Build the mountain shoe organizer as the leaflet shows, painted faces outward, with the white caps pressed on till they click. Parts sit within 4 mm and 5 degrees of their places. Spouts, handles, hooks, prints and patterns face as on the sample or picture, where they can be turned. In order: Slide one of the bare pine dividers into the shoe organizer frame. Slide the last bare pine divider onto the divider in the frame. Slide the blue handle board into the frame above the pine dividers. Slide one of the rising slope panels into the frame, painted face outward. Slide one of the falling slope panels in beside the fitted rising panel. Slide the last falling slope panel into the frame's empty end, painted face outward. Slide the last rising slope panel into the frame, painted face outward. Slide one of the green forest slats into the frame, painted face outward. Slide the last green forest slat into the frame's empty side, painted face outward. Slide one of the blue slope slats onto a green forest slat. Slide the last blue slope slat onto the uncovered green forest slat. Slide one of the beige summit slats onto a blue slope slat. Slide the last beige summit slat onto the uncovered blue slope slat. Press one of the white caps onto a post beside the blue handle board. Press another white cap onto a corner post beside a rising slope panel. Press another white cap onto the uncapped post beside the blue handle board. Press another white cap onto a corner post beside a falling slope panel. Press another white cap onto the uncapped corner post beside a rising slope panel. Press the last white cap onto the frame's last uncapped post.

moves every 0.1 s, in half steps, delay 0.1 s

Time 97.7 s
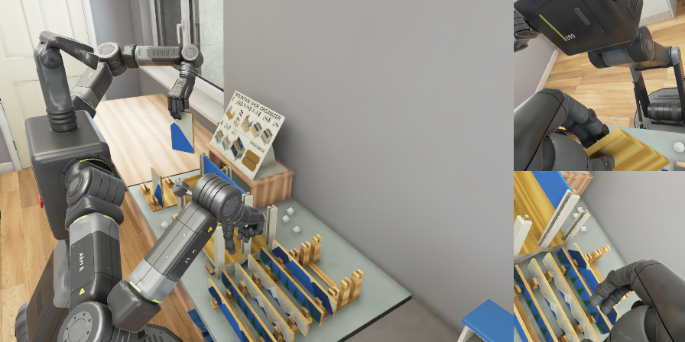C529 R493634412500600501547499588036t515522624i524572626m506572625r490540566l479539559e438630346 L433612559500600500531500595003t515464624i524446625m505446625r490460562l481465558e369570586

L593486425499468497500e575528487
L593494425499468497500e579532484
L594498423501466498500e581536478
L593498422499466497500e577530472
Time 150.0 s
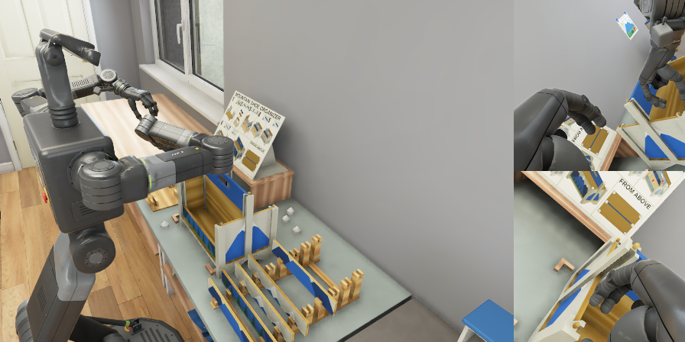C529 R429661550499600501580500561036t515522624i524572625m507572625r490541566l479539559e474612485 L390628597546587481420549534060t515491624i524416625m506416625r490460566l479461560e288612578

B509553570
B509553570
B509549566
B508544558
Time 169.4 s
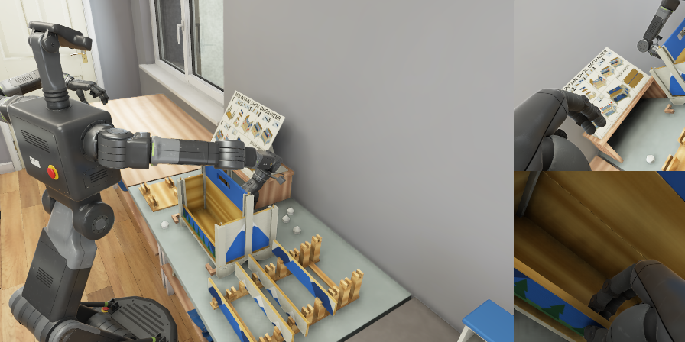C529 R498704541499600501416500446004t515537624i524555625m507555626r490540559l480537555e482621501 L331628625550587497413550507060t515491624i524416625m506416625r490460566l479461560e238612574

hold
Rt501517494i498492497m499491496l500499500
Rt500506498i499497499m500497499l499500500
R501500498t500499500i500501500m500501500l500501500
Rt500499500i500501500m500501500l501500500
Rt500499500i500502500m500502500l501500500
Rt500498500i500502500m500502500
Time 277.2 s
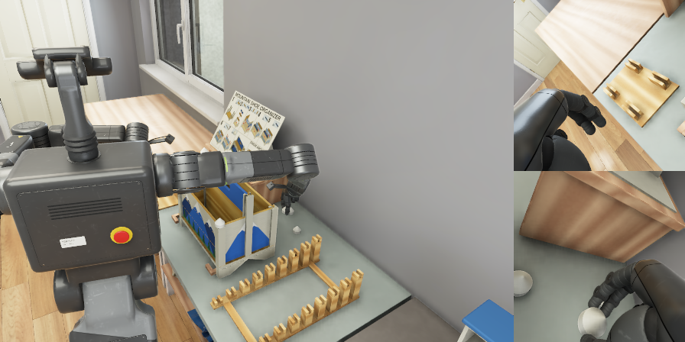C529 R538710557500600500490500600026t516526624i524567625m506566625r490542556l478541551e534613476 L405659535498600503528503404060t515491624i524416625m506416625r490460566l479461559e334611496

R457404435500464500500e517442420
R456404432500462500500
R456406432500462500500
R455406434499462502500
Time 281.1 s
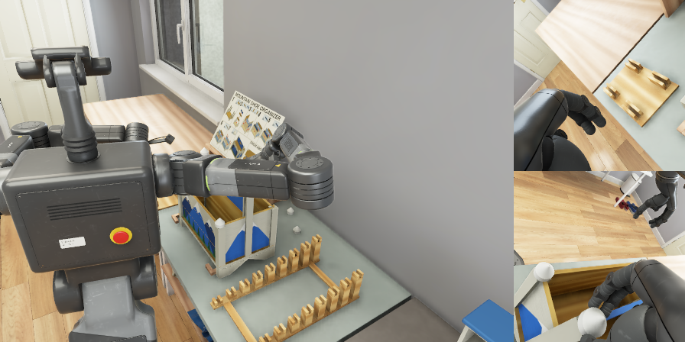C529 R499648493498600502403498523026t516526624i524567625m506566625r490543556l478541551e531592414 L405659534498600503528503404060t515491624i524416625m506416625r490460566l479461559e334611496

R497502501t500511497i500495499m499494497r500500501
R497506501t501524492i499488497m499488495r500500502l501500501
R497510501t503537484i498481494m499482492r500500501
R497512501t504539482i497480493m500481491
R497516501t505539482m500481491r500501499
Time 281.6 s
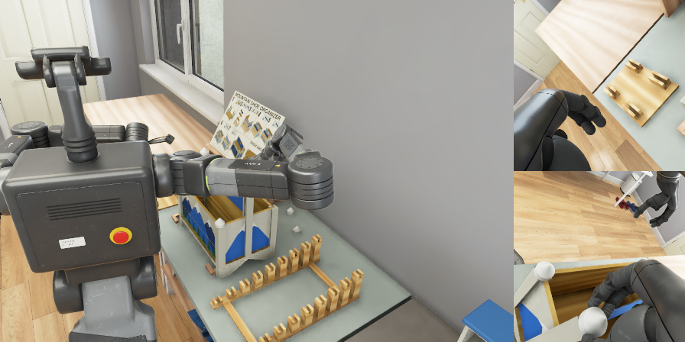C529 R499649493498600502403498523023t515528624i525566625m505565624r490542557l479541552e531592414 L405659534498600503528503404060t515491624i524416625m506416625r490460566l479461559e334611496

R497516501l500500499
hold
Rt505540481i496481493m499482493r500500499
hold
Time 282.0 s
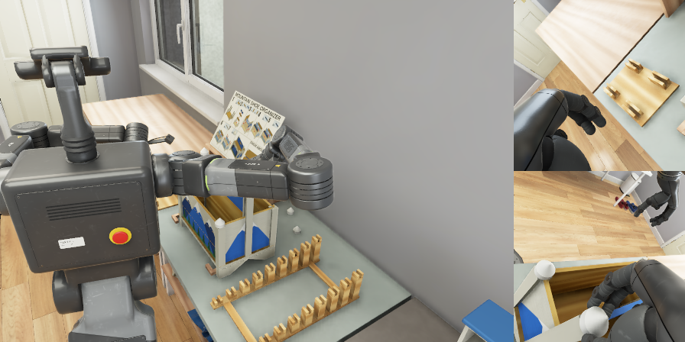C529 R499650493498600503403498523022t515528624i524565624m505564623r490543556l478541551e531592414 L405659534498600503528503404060t515491624i524416625m506416625r490460566l479461559e334611496

hold
R497512501
R497510501
R497504501
R497500501
R497494501
R497492501
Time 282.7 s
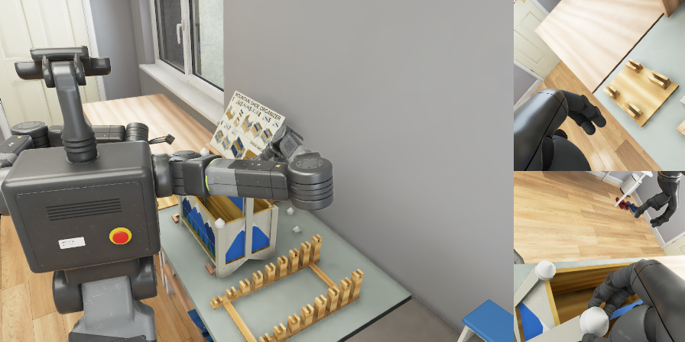C529 R499650493498600502403498522022t514528624i524566625m504564624r490543556l478541551e531592414 L405659534498600503528503404060t515491624i524416625m506416625r490460566l479461559e334611496

hold
hold
R496496502t504530488i498484495m501486494 L490494508
Rt501511497i499495499m501495498 L483486520
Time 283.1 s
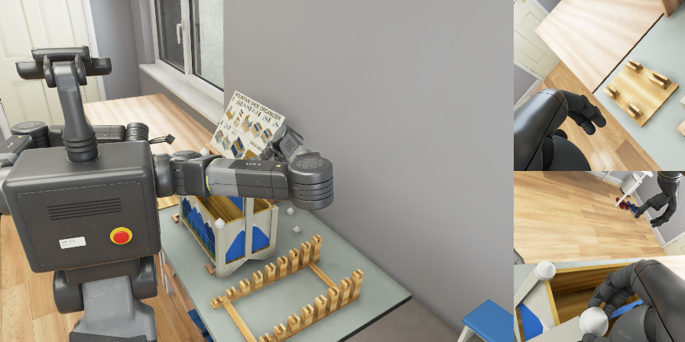C529 R499649493498600502403498522022t515528624i524566625m504565624r490543556l478541551e531592414 L405659534498600503528503404060t515491624i524416625m506416625r490460566l479461559e334611496

Rt500499500i500501500m500501500 L471472541
Ri499501500 L464462557
R497498501t500499500i500502500m499502500 L453450575
Rt500499500i500502500m500502500 L447446582
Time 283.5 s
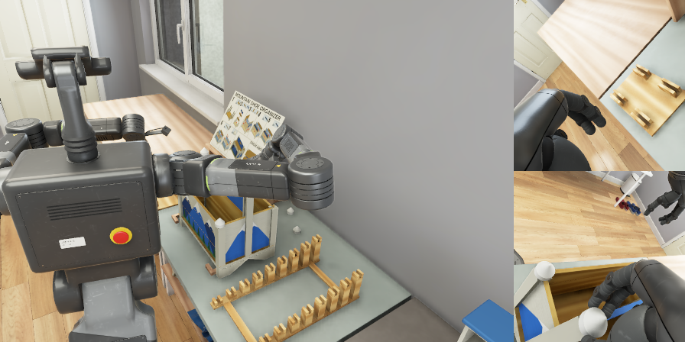C529 R499649493498600502403498523027t515525624i524568625m504566625r490543556l478541551e531592414 L400653543498600503528503404060t515491624i524416625m506416625r490460566l479461559e331609495

Rt500494500i500506500m500506500r500499501l500499501 L443442587
R497496501t500488499i500511500m501511500r500500503l501498503 L444442586
R497484501t500485500i500516500m501516500r500499504l501498505 L444442586e501466498
R499466502i500511500m502512500r500499503 L446442584
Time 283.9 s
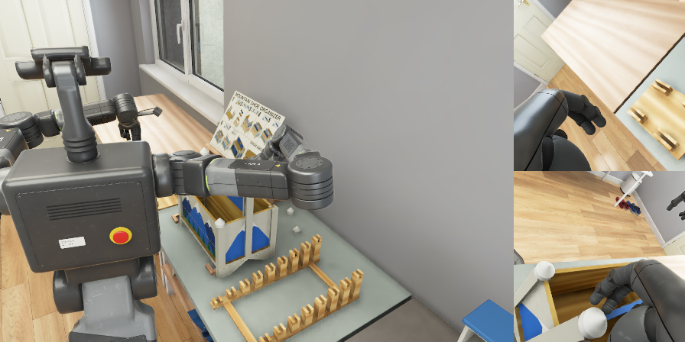C529 R498649493498600502403498523044t515517624i524577625m505575625r490542558l479540553e531592414 L389642559498600502528503404060t515491624i524416625m506416625r490460566l479461559e328604494

R501444510i500505500r500497504 L449446579
R504436525500502500500r500498504l500500502 L455454568
R510470557500506500500r500498503 L466466550
R518518587498510499500r500500502l500500502 L478478533
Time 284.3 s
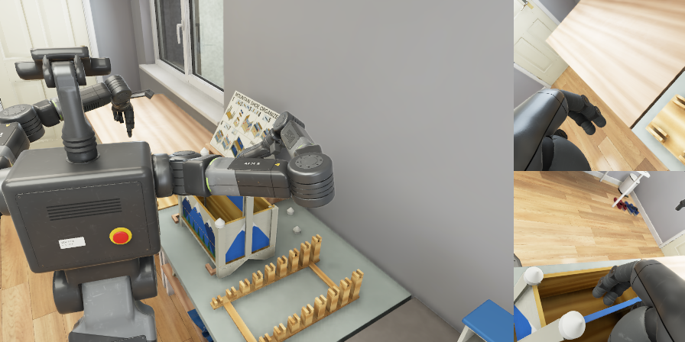C529 R499639496499600502403498523061t514509624i524584625m506584625r490540563l479539557e532591416 L380632574498600502528503404060t515491624i524416625m506416625r490460566l479461559e330599495

R526552606498512499500r500500502 L488490516
R526560609498512499500l500500502
R526562606501512498500r500501501
R522562604501512498500r500501501
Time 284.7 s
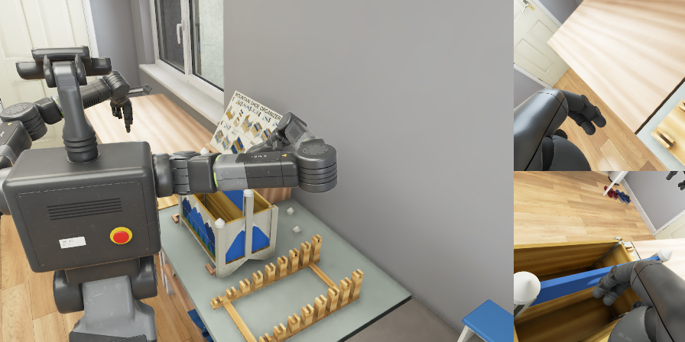C529 R504649516499600501405498531061t514509624i524584625m506584625r490540565l478539559e537593433 L379631577498600502528503404060t515491624i524416625m506416625r490460566l479461559e332598495

R521562601501512498500
R523564602501512498500
R524568600501512498500
R524574596501510498500
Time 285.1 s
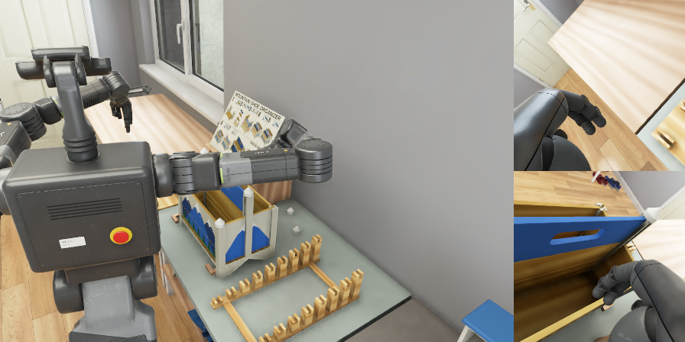C529 R509661536499600500408499538061t514509624i524584625m506584625r490540566l478539559e539599452 L378631577498600503528503404060t515491624i524416625m506416625r490460566l479461559e331598495

R519588578501508498500
R515602558501506498500
R509614543501506498500
R509616536502506497500
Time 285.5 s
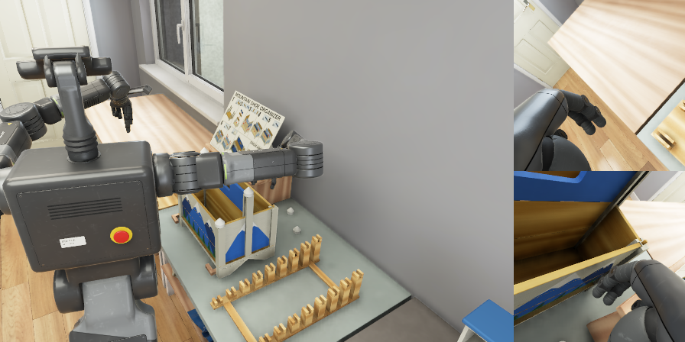C529 R513679551499600500410499543061t514509624i524584625m506584625r490540566l478539559e537606469 L378631577498600503528503404060t515491624i524416625m506416625r490460566l479461559e331598495

R508616533
R508616533501504498500
R508612530
R507598527501504498500
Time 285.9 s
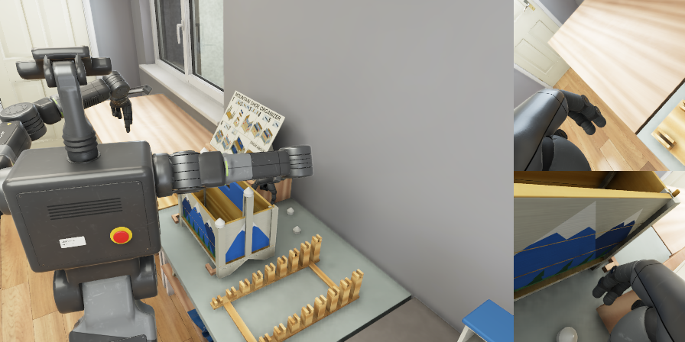C529 R514702558500600500411500545061t514509624i524584625m506584625r490540566l478539559e532615481 L378631577498600503528503404060t515491624i524416625m506416625r490460566l479461559e331598495

R504572521
R502544513
R500518504
hold
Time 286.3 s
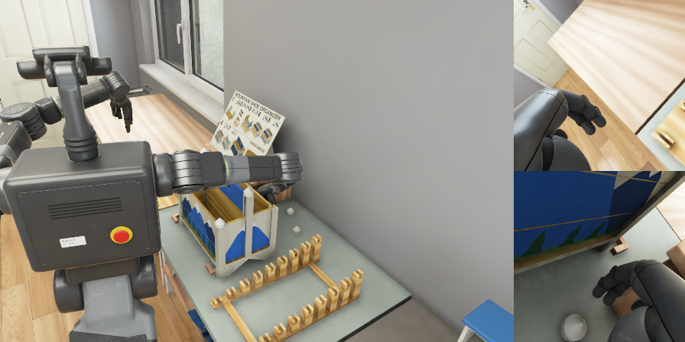C529 R515716562500600500412500547061t514509624i524584625m506584625r490540566l478539559e525625490 L378631577498600503528503404060t515491624i524416625m506416625r490460566l479461559e331598495

hold
R499496497
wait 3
R499496495
hold
hold
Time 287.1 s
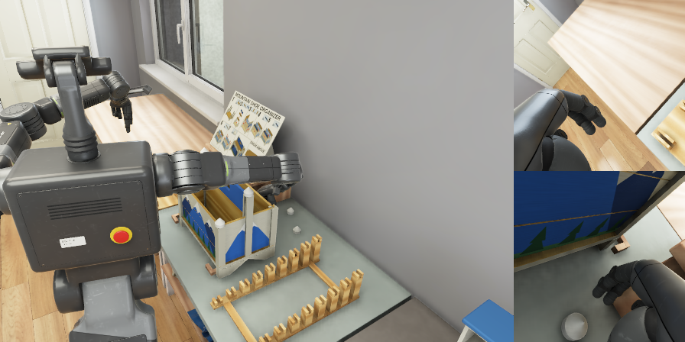C529 R515716562500600500412500547061t514509624i524584625m506584625r490540566l478539559e525626490 L378631577498600503528503404060t515491624i524416625m506416625r490460566l479461559e331598495

hold
R496510495t501503500i500497500m500498500
R494524494t501509500i500491500m500492500e491528504
R495536492t500512500i500488500m500488500e487538502
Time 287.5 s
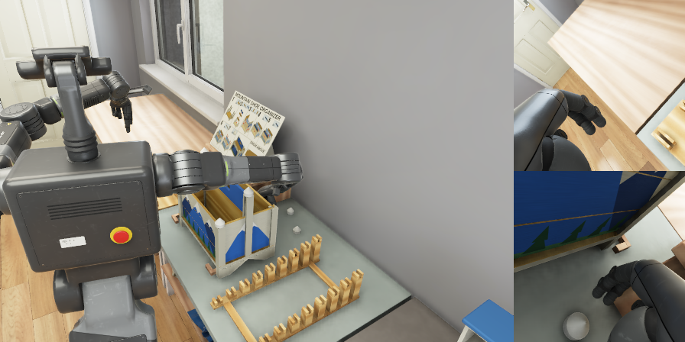C529 R515718561500600500412500547058t515510624i524583625m506583625r490540566l478539559e525626490 L378631577498600503528503404060t515491624i524416625m506416625r490460566l479461559e331598495

R497536493500502500500t500512500i500488500m500489500e486540501
R498528496t500510500i500490500m500489500
R498520496t500507500i500495500m500496500
R499510497t500502500i500497500m500496500
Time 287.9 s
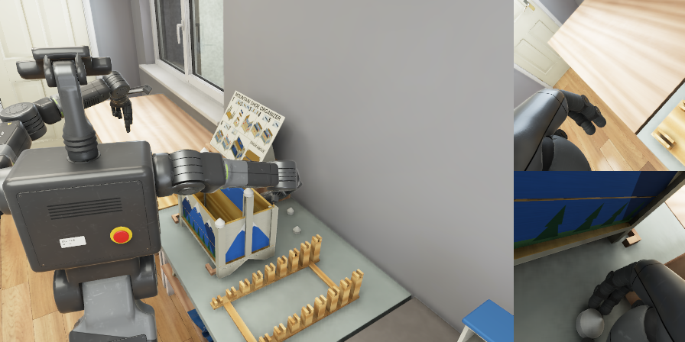C529 R515724561500600500412500547030t515524624i524568625m506569625r490540566l478539559e523633490 L378631577498600503528503404060t515491624i524416625m506416625r490460566l479461559e331598495

R498504496t500499500i500499500m500500501
Rt500503499i499497499m500498499r500500499
Rt501507498i499496499m500497499r500500497l501500497
hold
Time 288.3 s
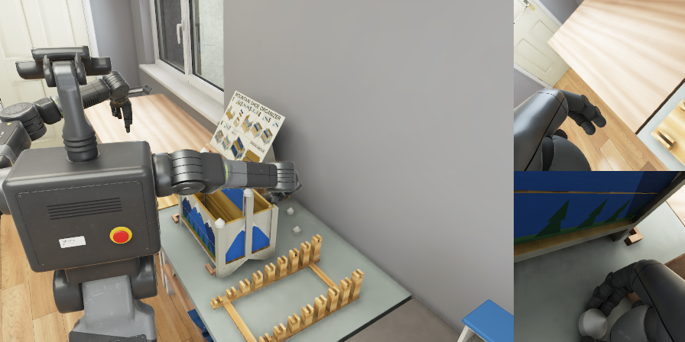C529 R515725561500600500412500547027t515525624i524567625m506567625r490540566l478539559e522634491 L378631577498600503528503404060t515491624i524416625m506416625r490460566l479461559e331598495

Rt501507499m500497500r500500497
Ri500496499m500497499r500500497l501501498
Rl501501498
Rt500507499m500496499r500500497l500501498
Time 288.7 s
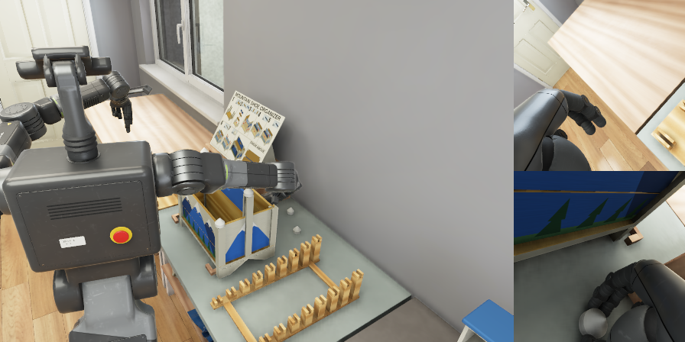C529 R515726561500600500412500547026t515526624i524566625m506567625r490540562l479540556e522634491 L378631577498600503528503404060t515491624i524416625m506416625r490460566l479461559e331598495

hold
Rr500500497l500500498
hold
Rr500501498l500501498
R499490497
R499478497
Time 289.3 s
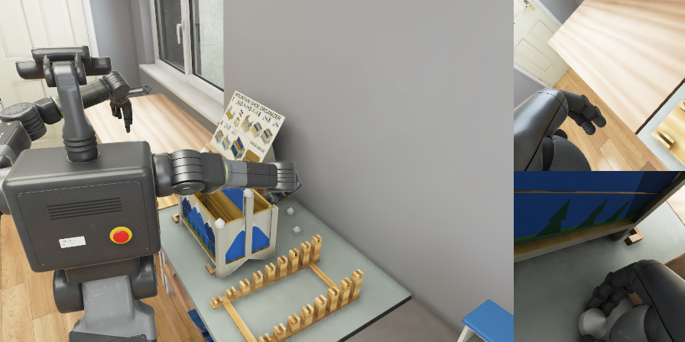C529 R515726561500600500412500547025t515526624i524566625m506567625r490540558l479540552e522634491 L378631577498600503528503404060t515491624i524416625m506416625r490460566l479461559e331598495

R497452498r499501499l500501499
R492422498
R488394497
R478382494r500501499
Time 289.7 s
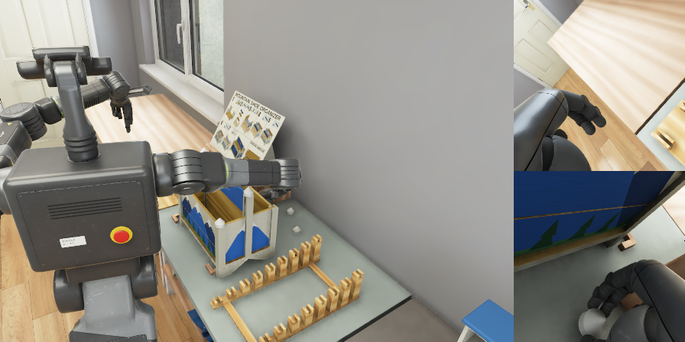C529 R515718561500600500412500547025t515526624i524566625m506567625r490542557l478542551e525628488 L378631577498600503528503404060t515491624i524416625m506416625r490460566l479461559e331598495

R469376493
R465376493
R463376492
R463378492
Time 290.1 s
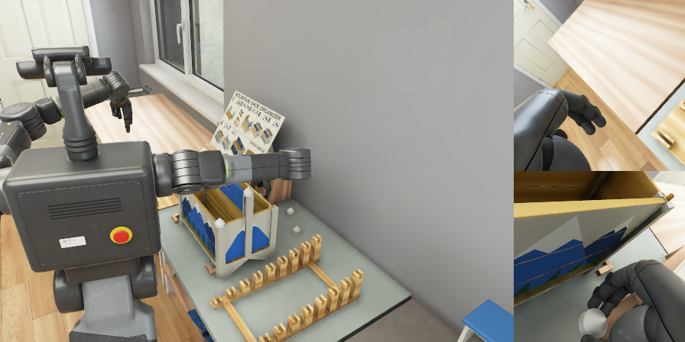C529 R510695560501600500412500547025t515526624i524566625m506567625r490542556l478542551e532616481 L378631577498600503528503404060t515491624i524416625m506416625r490460566l479461559e331598495

R458378492
R452380490
R437390488
R420404485
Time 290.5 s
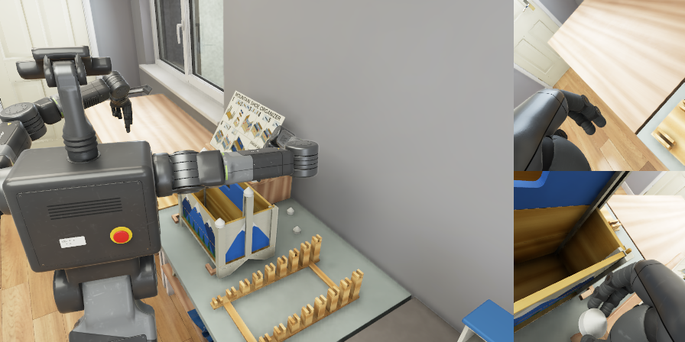C529 R502672559501600500412500547025t515526624i524566625m506567625r490542556l478542551e535609475 L378631577498600503528503404060t515491624i524416625m506416625r490460566l479461559e331598495

R405416483
R399422482
R396422483
R396424483
